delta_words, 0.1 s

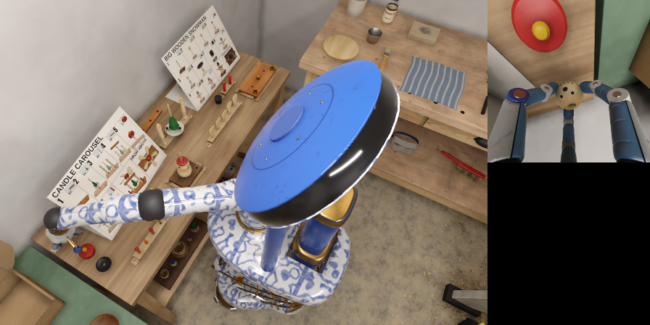R -664 1224 411, -37 93 9, -90 -32 -30, 38, tips 0 -26 146, 24 14 146, -24 13 146. Base. Camera 1281, 0 86 51, 100 0 0

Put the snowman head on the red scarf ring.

R left 1 up 56 close 15t500513495i484491493m516491493 B500500500
